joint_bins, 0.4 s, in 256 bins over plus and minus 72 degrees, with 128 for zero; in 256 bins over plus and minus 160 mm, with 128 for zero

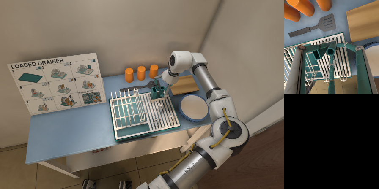R joints 114 55 -118 71 -70 75 -50, 649 -361 87, 11 13 -99, -48 -86 -16, 39, tips 0 -26 199, 23 13 199, -22 13 199. Torso joints 305. Base. Camera 100 -231 899, 54 -2 -84, 4 -100 5

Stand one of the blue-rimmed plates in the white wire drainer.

138 130 124 130 129 130 140 57 128 128 128 128 128 128 128 128 128 127 128 128 128
